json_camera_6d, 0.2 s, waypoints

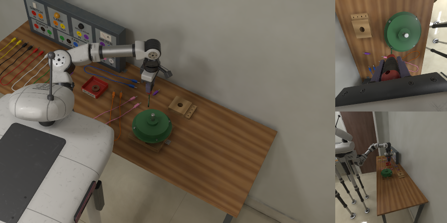R -77 -109 1775, -8 62 78, -34 72 -61, 33. Base. Camera 1569, 8 -62 -78
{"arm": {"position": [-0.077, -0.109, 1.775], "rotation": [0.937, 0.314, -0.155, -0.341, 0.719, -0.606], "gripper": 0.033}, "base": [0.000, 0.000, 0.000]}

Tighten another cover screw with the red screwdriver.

{"arm": {"position": [-0.077, -0.109, 1.775], "rotation": [0.937, 0.314, -0.155, -0.341, 0.719, -0.606], "gripper": 0.001}, "base": [0.000, 0.000, 0.000]}
